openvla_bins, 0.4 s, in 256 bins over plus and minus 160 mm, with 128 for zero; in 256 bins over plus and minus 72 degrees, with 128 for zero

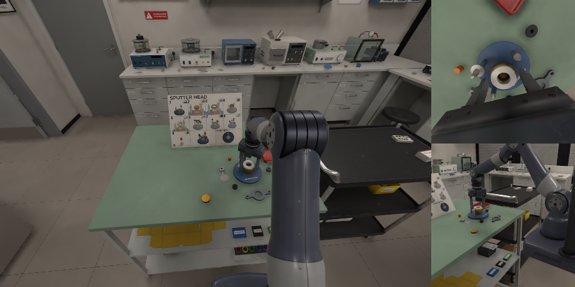R 160 94 819, 0 76 65, 85 33 -40, 68. Base. Head 3 40. Camera 674, 0 -76 -65

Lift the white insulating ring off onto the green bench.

128 128 128 128 128 128 103 128 128 128 128 128
